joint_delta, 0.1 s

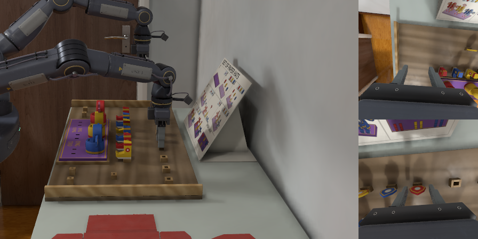R joints -5 74 23 40 -43 77 26, 658 -72 43, 0 0 -100, 0 -100 0, 55. L joints 3 46 -8 52 -14 80 -6, 612 324 184, 0 0 -100, 0 -100 0, 55. Torso joints 513. Base. Camera 515 -1694 631, 12 95 -30, 99 -11 4

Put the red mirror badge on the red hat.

R501497500507499493503482 B500500500
